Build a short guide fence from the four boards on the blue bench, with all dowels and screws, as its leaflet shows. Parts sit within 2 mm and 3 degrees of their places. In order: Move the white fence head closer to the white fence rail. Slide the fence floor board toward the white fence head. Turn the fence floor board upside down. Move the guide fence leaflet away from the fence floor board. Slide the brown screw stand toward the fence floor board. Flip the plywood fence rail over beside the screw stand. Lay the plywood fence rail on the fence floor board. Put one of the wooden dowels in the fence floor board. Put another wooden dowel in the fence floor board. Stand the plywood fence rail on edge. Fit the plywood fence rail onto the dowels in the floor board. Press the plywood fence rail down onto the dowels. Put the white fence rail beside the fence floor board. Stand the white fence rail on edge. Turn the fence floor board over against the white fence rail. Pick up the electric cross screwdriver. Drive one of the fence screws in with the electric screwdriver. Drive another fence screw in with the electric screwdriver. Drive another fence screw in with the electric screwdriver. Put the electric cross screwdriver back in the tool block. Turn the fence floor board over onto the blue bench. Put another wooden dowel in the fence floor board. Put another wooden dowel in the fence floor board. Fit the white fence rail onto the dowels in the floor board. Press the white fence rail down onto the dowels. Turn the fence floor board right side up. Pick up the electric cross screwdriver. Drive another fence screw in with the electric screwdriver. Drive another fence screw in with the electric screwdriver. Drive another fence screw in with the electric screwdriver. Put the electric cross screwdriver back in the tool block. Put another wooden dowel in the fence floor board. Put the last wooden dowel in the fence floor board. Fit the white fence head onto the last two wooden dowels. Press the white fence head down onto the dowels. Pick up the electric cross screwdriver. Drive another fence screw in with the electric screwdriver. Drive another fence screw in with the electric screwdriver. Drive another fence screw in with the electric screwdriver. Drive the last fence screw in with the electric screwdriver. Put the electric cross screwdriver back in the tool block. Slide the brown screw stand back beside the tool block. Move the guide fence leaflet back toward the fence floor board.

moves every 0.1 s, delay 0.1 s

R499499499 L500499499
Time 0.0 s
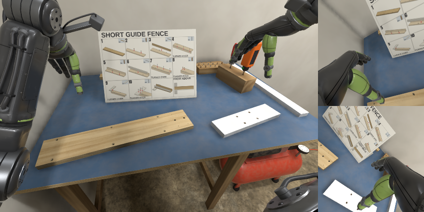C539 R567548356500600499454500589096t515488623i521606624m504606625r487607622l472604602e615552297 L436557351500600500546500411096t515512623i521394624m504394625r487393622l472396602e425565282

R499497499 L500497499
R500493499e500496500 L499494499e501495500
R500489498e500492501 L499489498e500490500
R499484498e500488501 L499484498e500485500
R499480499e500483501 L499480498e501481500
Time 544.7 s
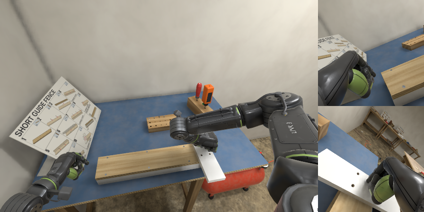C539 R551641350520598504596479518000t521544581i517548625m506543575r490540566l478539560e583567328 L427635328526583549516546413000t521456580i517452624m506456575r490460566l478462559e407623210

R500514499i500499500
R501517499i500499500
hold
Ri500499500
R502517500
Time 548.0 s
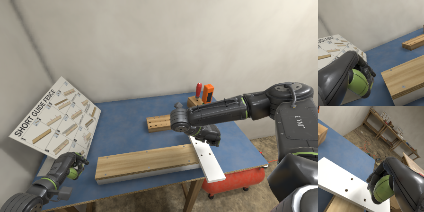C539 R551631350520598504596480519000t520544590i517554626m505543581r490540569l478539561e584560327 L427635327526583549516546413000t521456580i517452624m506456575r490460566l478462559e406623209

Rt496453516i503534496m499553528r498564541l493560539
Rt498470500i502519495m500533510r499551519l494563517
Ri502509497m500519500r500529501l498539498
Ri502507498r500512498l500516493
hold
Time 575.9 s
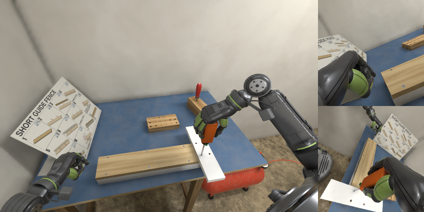C539 R545606339499600498400499497035t515522624i521571625m504572625r487571621l472567610e607594293 L427635328526583549516546413000t521456580i517452624m506456575r490460566l478462559e406623210

R501511500
R501512500r500494499
hold
Rt511548478r500493498
hold
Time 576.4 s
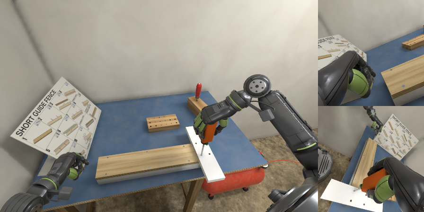C539 R545607339499600498400499496035t504521623i521568625m504573625r488576622l472567610e607595293 L427635328526583549516546413000t521456580i517452624m506456575r490460566l478462559e406623210

R501512501t516548479i499476491r500493498
hold
Rt518549479r500493499
hold
Rr499494499
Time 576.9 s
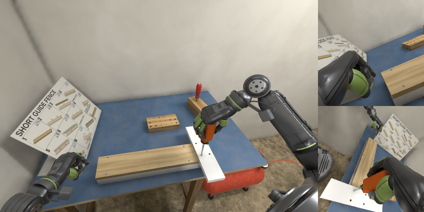C539 R545607340499600499400499496033t498520621i521564623m505571624r489578621l472567610e607595293 L427635328526583549516546413000t521456580i517452624m506456575r490460566l478462559e406623210

hold
hold
hold
R501507500
R501502500
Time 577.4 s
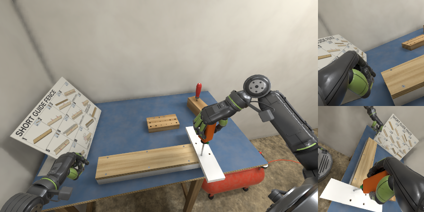C539 R545607340499600499400499496033t496520621i521563623m505571624r489579621l472567610e607595293 L427635328526583549516546413000t521456580i517452624m506456575r490460566l478462559e406623210

R500495500
R500489499499502500500
R500481498t516549479i498477491r500495500
R500477498t510548479i498474490m500484494r501495500
R499483498
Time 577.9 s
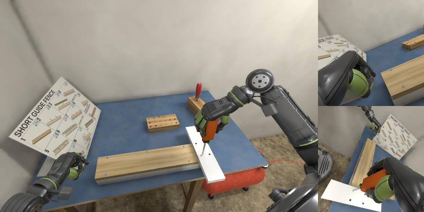C539 R545601339499600497400499498035t507521623i521568625m504572625r487576621l472567610e607592294 L427635328526583549516546413000t521456580i517452624m506456575r490460566l478462559e406623209

Rt507547479i499473489m501483494r501495499
R500497498
hold
Rt508547480i498475490
R498498500
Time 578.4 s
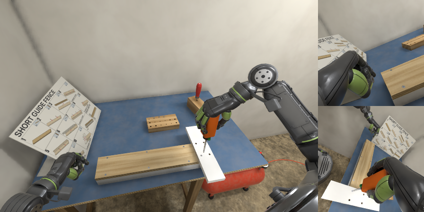C539 R545599339499600497400499498034t503521623i522566624m504573625r488577622l472568610e608590295 L427635327526583549516546413000t521456580i517452624m506456575r490460566l478462559e406623209

R491498509500502500500t508547480l501500500
R482498520500503500500
R475497530500505500500e491482526
R472497536500506500500t510547481i499477491e481491531
R469497540501506500500e469503534
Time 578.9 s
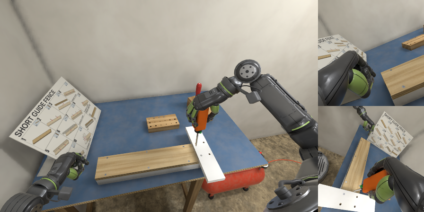C539 R536599349500600495400500503033t499521622i521565624m504572625r488577621l472569610e606584302 L427635328526583549516546413000t521456580i517452624m506456575r490460566l478462559e406623209

R466497541501506500500
R465497541501507500500
R465497541501507501500
R466496541501506501500
R466496542501506500500
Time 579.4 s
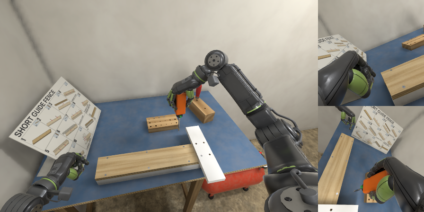C539 R519599371499600495401500515032t496520622i520563624m504572625r488577621l472569610e585586320 L427635327526583549516546413000t521456580i517452624m506456575r490460566l478462559e406623209

R465496542501507500500
R465497542501507500500
R465497541501506500500
R465497541501506500500
R469506537501505500500
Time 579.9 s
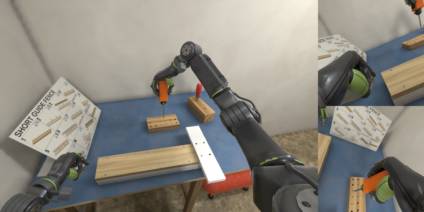C539 R500599394499600493403501526032t496520622i520563624m504571625r488577621l472569610e560579332 L427635327526583549516546413000t521456580i517452624m506456575r490460566l478462559e406623209

R474518531502504500500
R482525520
R489524510502501500500
R496516504
R499506500t512547481i500480491m501484494l501498499
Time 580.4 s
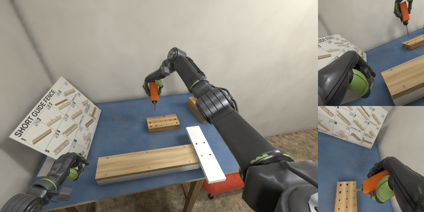C539 R490610406499600494405501531032t496520622i520563624m504571625r488577621l472569610e541570335 L427635327526583549516546413000t521456580i517452624m506456575r490460566l478462559e407623208

hold
hold
R499498493505500501500i499483493r500493499
R499499488509500501500
R500500487508500501500
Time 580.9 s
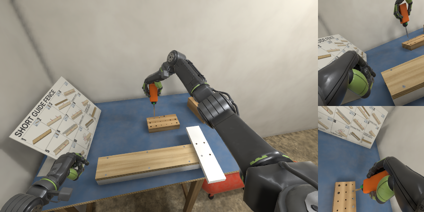C539 R490611406498600497405499531031t495521621i522561623m504571625r489578621l471569609e543573334 L427635327526583549516546413000t521456580i517452624m506456575r490460566l478462559e407623208

Ri498486494l502498500
R499497497i498497499m501481493
Ri499501501l502497500
hold
R501499498
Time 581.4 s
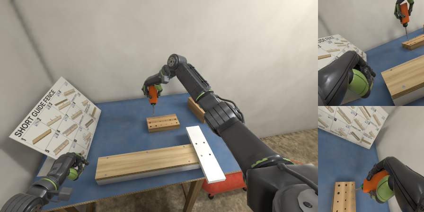C539 R490612404497600504405496531025t497523621i521552620m505573625r488579621l471569609e549581333 L427635327526583549516546413000t521456580i517452624m506456575r490460566l478462559e406623208

R502502498
R503505499
R502505499
R500504499
R499503499
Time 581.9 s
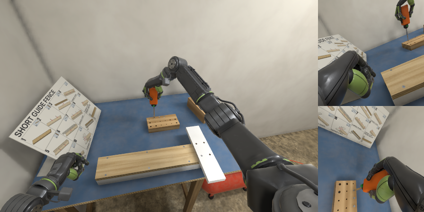C539 R490615404497600504405496531026t498523622i521553620m505573625r488579621l471568609e549582332 L427635327526583549516546413000t521456580i517452624m506456575r490460566l478462559e406623208

R500503498t510545481r501491499l504498500
R500503498
hold
hold
Ri499500500m500480492
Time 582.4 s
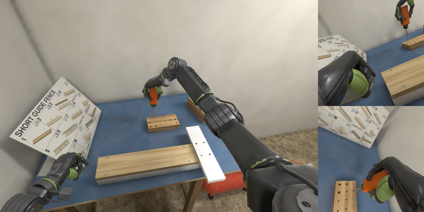C539 R490615404497600504405496531026t498523622i521553620m505573625r488579621l472569610e549582333 L427635327526583549516546413000t521456580i517452624m506456575r490460566l478462559e406623209

hold
hold
hold
Ri499501501l504497499
hold
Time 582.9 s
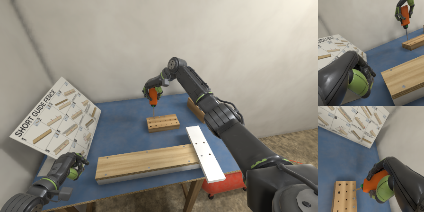C539 R490615404497600504405496531026t498523622i521553620m505573625r488579621l471569610e549582333 L427635327526583549516546413000t521456580i517452624m506456575r490460566l478462559e406623209

hold
hold
R501499499
R501495499
R501491499
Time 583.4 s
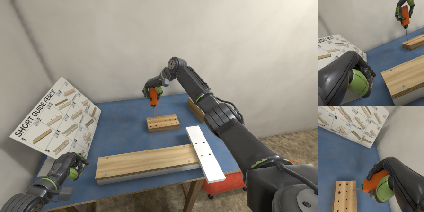C539 R490615404497600504405496531026t498523622i521553621m505574625r488579621l471569609e549582333 L427635327526583549516546413000t521456580i517452624m506456575r490460566l478462559e406623209

R500487498
R500483497
R500482497
R500481498m500478491r501491498l505497500
R500483499
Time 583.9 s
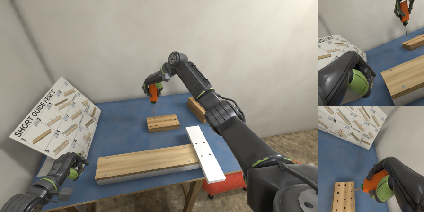C539 R490609404497600504405496531026t498523622i521554621m505574625r488579621l471569609e549580333 L427635327526583549516546413000t521456580i517452624m506456575r490460566l478462559e406623208

R500488499
hold
hold
R502485496i500501501l505498499
R506471492
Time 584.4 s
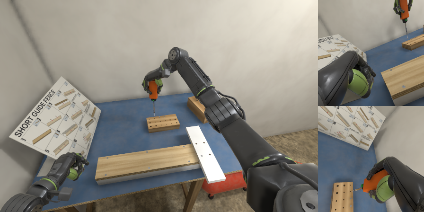C539 R490605404497600504405496531026t498523622i521554621m504574625r488579621l471569610e549578334 L427635327526583549516546413000t521456580i517452624m506456575r490460566l478462559e406623208

R513461485500499500500
R520462477500498500500e523493500
R528475469500496500500
R535490463499495500500
R538498460499494500500
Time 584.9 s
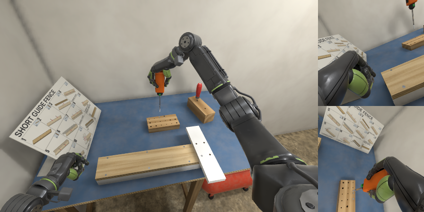C539 R501590393497600504404496527026t498523622i521555622m504574625r489579621l471569609e560576333 L427635327526583549516546413000t521456580i517452624m506456575r490460566l478462559e406623209

R538499460499494499500
R537500459498494499500
R537499459499494500500
R537499459499494500500
R538499460499494499500
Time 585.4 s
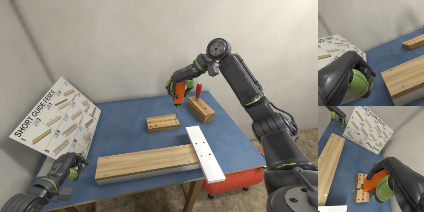C539 R521589373496600503401496517026t498523622i521555622m504574625r489579621l471569609e583583323 L427635327526583549516546413000t521456580i517452624m506456575r490460566l478462559e406623209

R538499460498494499500
R537499460498494500500
R535498461499494500500e535494466
R534498462499494499500e524504469
R534501463499494499500
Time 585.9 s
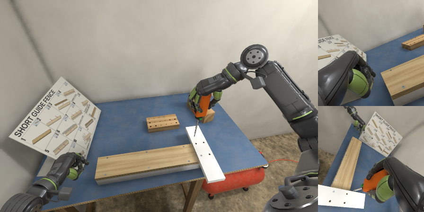C539 R541589353497600501400496506026t498523622i521555622m504574625r489579621l471569609e604580306 L427635327526583549516546413000t521456580i517452624m506456575r490460566l478462559e406623209

R534505463499494500500e510522470
R527512471e509518471
R517516481e508511476
R508512490e505505485
R502505496e502501495
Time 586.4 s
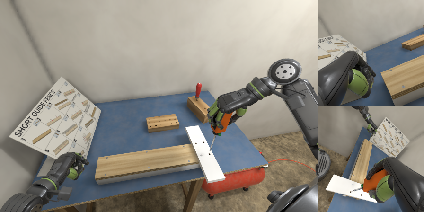C539 R555595339496600500400496500026t498523622i521555622m504574625r489579621l471569609e610590291 L427635328526583549516546413000t521456580i517452624m506456575r490460566l478462559e405623209

Re500499500
hold
hold
R500500499
R499503499e503497497
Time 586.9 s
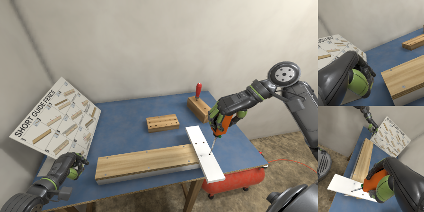C539 R555596338497600500400497500026t498523622i521555622m504574625r489579621l471569609e611590289 L427635328526583549516546413000t521456580i517452624m506456575r490460566l478462559e406623209

R499503499m502477490r501492499l506498499
R499499499
hold
hold
Ri499502500m500478491
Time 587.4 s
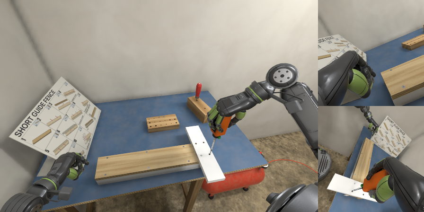C539 R555598339497600500400497500026t498523622i522555622m506574625r489579621l472569609e611590288 L427635328526583549516546413000t521456580i517452624m506456575r490460566l478462559e406623209

R500500499
R500502499
R500503498
R499502498
R499502498
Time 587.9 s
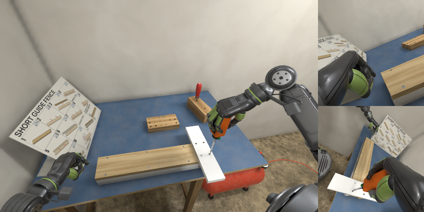C539 R555599339497600499400497500026t499524622i522555622m506574625r489579621l472569609e611591288 L427635328526583549516546413000t521456580i517452624m506456575r490460566l478462559e406623209

R499504499
R500498499
hold
hold
hold
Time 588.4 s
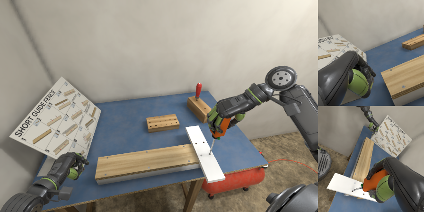C539 R555599339496600500400496500026t499524622i521555621m506574625r489579621l472569609e611591288 L427635328526583549516546413000t521456580i517452624m506456575r490460566l478462559e406623209

hold
Ri499501501m499478491l507498500
hold
R499497498500499500500
R499494498501498500500
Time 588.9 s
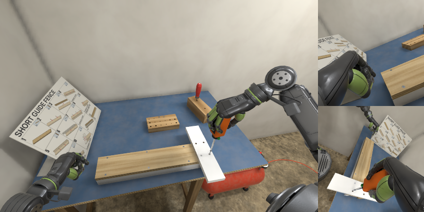C539 R555599339497600500400497500026t499524622i521555622m506574625r489579621l472570610e611591288 L427635328526583549516546413000t521456580i517452624m506456575r490460566l478462559e406623209

R499492498
R498491497502499499500
R498493497
R499496498501499500500
hold
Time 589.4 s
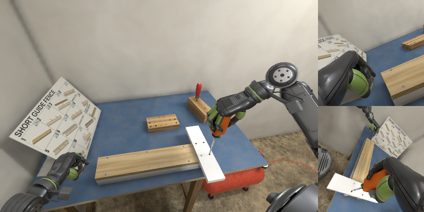C539 R555597338498600501400498498026t499524622i521555622m506574625r489579621l472570610e611589289 L427635328526583549516546413000t521456580i517452624m506456575r490460566l478462559e406623209

R500498499
hold
R500499498
R502500498
R502501498
hold
